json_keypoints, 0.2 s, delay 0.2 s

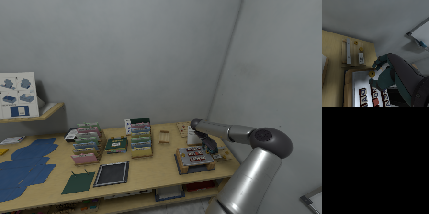R 480 -219 119, 0 0 -100, -51 -86 0, 35, tips 14 22 124, 24 72 125, 6 72 125, -10 40 66, -21 39 60. Base. Camera 32 146 784, 84 -6 -54, -7 -100 0
{"arm": {"points": [479.2, -219.9, 239.0, 493.6, -195.8, 119.2, 465.7, -243.2, 118.9], "thumb": [14.4, 21.7, 123.9], "index": [23.8, 71.8, 125.3], "middle": [6.4, 71.6, 125.0], "ring": [-9.8, 39.9, 66.1], "little": [-21.5, 38.7, 59.5]}, "base": [0.0, 0.0, 0.000]}

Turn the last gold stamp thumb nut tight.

{"arm": {"points": [477.3, -218.3, 228.1, 465.2, -196.8, 108.2, 490.0, -239.2, 108.1], "thumb": [15.4, 26.7, 123.9], "index": [23.8, 66.8, 125.3], "middle": [6.4, 67.6, 125.0], "ring": [-9.8, 40.4, 65.5], "little": [-21.0, 38.8, 59.3]}, "base": [0.1, 0.0, 0.000]}
